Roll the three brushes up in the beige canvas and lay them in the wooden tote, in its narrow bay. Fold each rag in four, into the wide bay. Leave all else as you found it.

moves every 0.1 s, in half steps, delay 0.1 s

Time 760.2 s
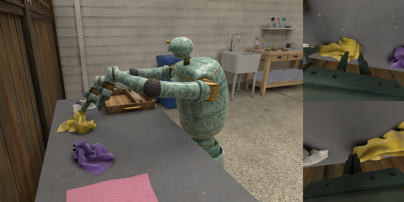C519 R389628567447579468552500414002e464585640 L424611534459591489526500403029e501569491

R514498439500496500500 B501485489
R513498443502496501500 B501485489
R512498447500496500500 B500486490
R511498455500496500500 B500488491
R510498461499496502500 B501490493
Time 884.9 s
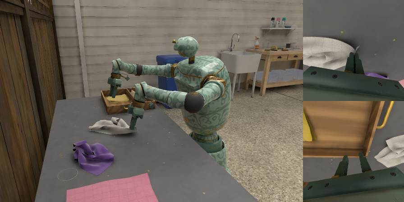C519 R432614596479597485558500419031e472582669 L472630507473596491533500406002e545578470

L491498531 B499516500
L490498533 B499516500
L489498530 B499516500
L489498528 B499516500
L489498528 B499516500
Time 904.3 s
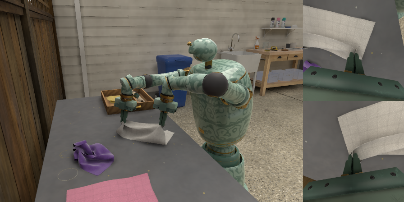C519 R461623516484598494591513461002e490584587 L512619498484598494591513460002e558550440

R510514519 L512518524
R512514519e499518521 L512520524
R510514519 L515520523
R510514519501500498500 L513520522
R508512518 L511520521501500498500
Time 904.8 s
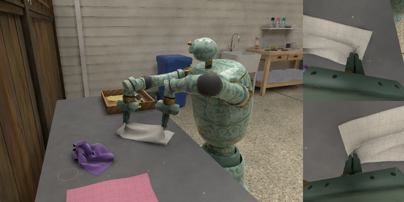C519 R463627521484598494591513461002e489588593 L516625504484598494591513460002e554551444

R509512516 L509518521
R508512514501500498500 L510518519501500498500
R508512514501500496500 L510518519503500499500
R508512514 L509518516503500497500
R506510513501500498500 L509516516
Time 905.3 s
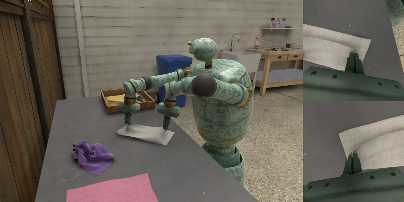C519 R465631525486599495591511461002e488590597 L518630509485599495591512460002e550553447

R507508511501500498500 L508514514
R505506508 L505510510
L504506506501500498500
R501500503
hold
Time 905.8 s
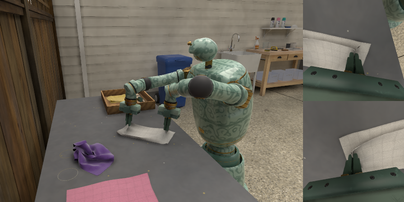C519 R466633527487599495591510461002e488592599 L519633512487599496591510461002e547555449

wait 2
R501500503501500498500 L501500503498500499500
R502502505 L503502503498502499500
R505504508501500498500 L502504505499504497500
R508506512501500496500 L504508506501506498500
R510506514 L503508508501506498500
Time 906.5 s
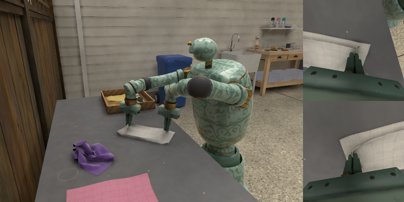C519 R466634528488599496591510461002e488592600 L519634512488599495591509459002e547555450

R510506514500498496500 L505508508500506496500
R507504511 L504506506
R503502508501500498500 L503504503
R503502503 L502502501500502500500
hold
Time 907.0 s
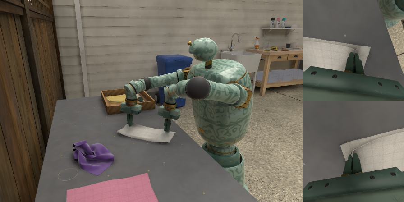C519 R468635531490599496592507461002e488593603 L520636514490599496589507456002e545557451

hold
hold
R500498500500500500510 L502498501500500500510
R497498501500500500507 L503498499500500500507
L505498498
R495498502500500500507 L507500498500500500509
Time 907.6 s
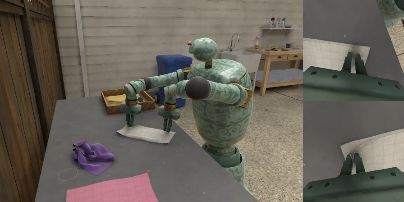C519 R468635531491599496592507461010e488593603 L520636514490599496589507455008e545557451

R494498504 L510500497
R492498505500500500510 L510498497500500500509
R492498503 L510498497
R492496503500500500507 L510498497500500500507
R492494503 L510496495
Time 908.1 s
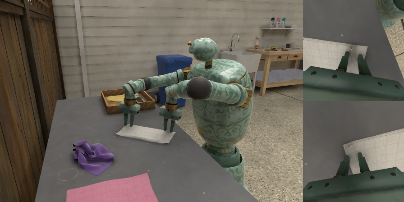C519 R466635532491600496592507461026e488593603 L522636513490599496589507455026e546556450

R492492505500500500503 L510492495500500500503
R492486503 L510484497501502498500
R494478504 L510478497501504498500
R494470504 L508474497500506500500
R494470504 L508472497500506500500e512490492
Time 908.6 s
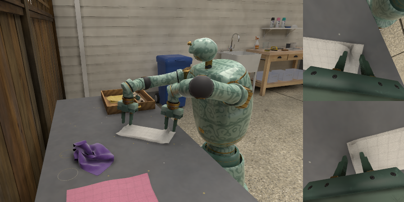C519 R463632533491600496592507461036e487591603 L524633512491600497588507454036e548554448

R495472502 L507472498498506499500
R495474502 L507476498498506499500
R497480503 L507480498
R497488501 L504488500
R500494500
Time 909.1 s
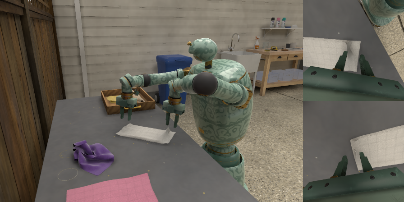C519 R462626533491600496592507461036e487586603 L526627511490599496586506449036e551551447

L500498500
hold
hold
L500498500500504500500
L499498497500510500500
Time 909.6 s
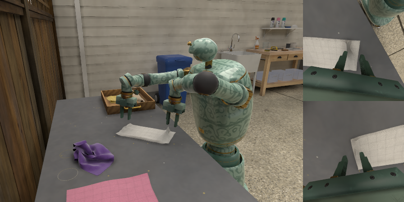C519 R462625533491600497592507461036e487586603 L526626511491599496586506449036e551550447

R504498500 L498496495500516500500
R509498499500500500503 L497496492498522499503
R509496499501500498500 L493494491499528497500
R508496501 L493494491499534497500
R509496499501500498500 L493494489499534497500
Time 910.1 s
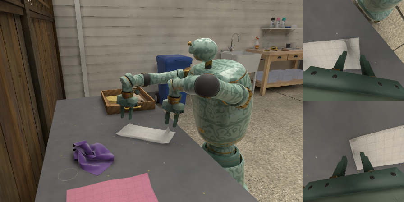C519 R463625533492600497592506461039e487586603 L524625509491600498574505433039e552552445

R509496499501500498500 L494494487499534497500
R509496499501500498500 L493494489499534497500
R509496499501500498503 L492494488499536497503
R510496497501500496500 L493494489499534497500
R511496498 L493492489499534497500
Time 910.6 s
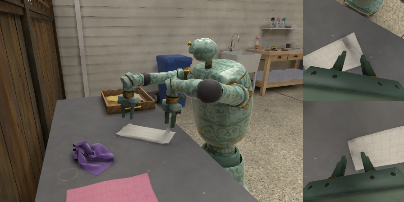C519 R465624533493600498592505461042e487585603 L522624506493600500550503413042e554556441

R511496500 L493492489499534497500e505518487
R508496501501500498500 L493494489499534497500e502524488
R509496499 L492494488499534497500e504516489
R510496497501500498504 L492494488499534497504e503514493
R511494500501500498500 L493494489498536499500e505510491
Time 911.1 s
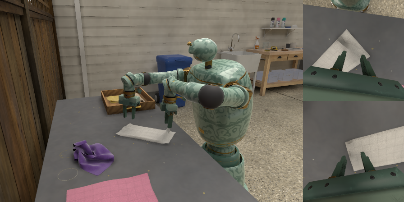C519 R467624533495600498592504461042e486584603 L520622503496600501520502402042e555561439

R511496500501500496500 L493494489498534499503e502512494
R509496499 L493494489499534497500
R509496499501500498500 L494494487499534497500
R509496499501500498500 L492492488499534497500
R509496499501500498503 L493494489499534497503
